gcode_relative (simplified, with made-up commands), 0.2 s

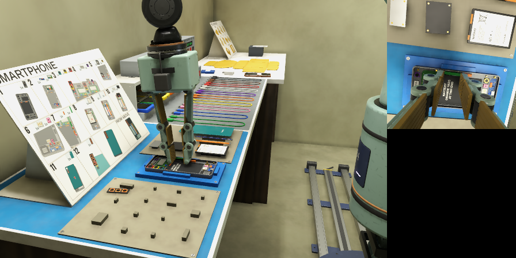R 605 261 840, -8 0 -100, -100 -1 8, 29. Camera 363 976 1181, 26 -90 -35, -96 -27 -1

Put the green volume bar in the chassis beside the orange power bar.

G91 G1 X0.0 Y0.0 Z0.0 A0.0 B0.0 C0.0 S44.1
